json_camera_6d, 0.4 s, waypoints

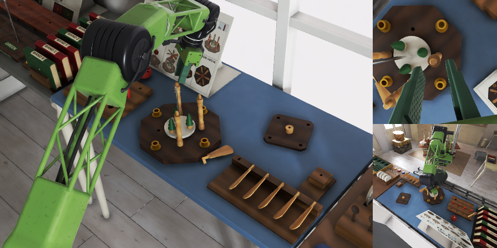R -23 -146 1642, -27 76 59, -27 -65 71, 30. Base. Camera 1950, -6 -73 -68
{"arm": {"position": [-0.023, -0.146, 1.642], "rotation": [-0.923, -0.033, -0.382, -0.271, -0.648, 0.712], "gripper": 0.030}, "base": [0.000, 0.000, 0.000]}

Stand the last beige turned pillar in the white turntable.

{"arm": {"position": [-0.018, -0.158, 1.632], "rotation": [-0.923, -0.034, -0.382, -0.271, -0.647, 0.713], "gripper": 0.030}, "base": [0.000, 0.000, 0.000]}
